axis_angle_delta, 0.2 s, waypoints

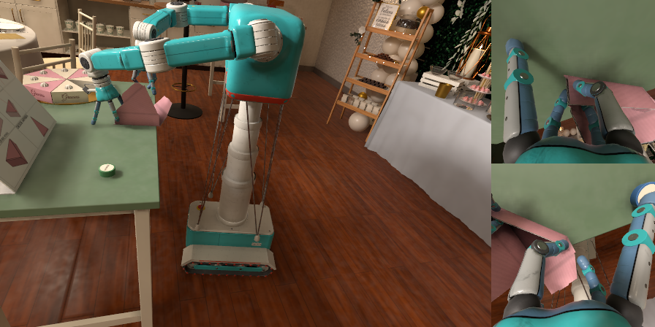R 453 -14 913, 4 -4 -100, -82 -57 -1, 22, tips 0 -18 123, 95 0 109, 0 18 123, -96 0 109. L 531 132 831, -26 -2 -96, 41 -91 -9, 9, tips 0 9 124, 83 0 119, 0 -13 126, -16 0 123. Base. Camera 178 1215 1346, -14 -84 -52, -99 7 15

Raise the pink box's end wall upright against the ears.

right position: -5.1 0.5 -0.2; rotation: 0.84 -0.07 -0.54 1.9; gripper: 2.2; thumb: 0.0 0.0 -0.1; index: 0.1 0.0 -0.1; middle: 0.0 0.0 0.0; ring: 0.0 0.0 0.0
left position: 0.0 0.0 0.0; gripper: 0.0; thumb: 0.0 -0.3 -0.1; index: 0.2 0.0 -0.1; middle: 0.0 0.5 -0.3; ring: 0.0 0.0 0.0
base: 0.0 0.0 0.0
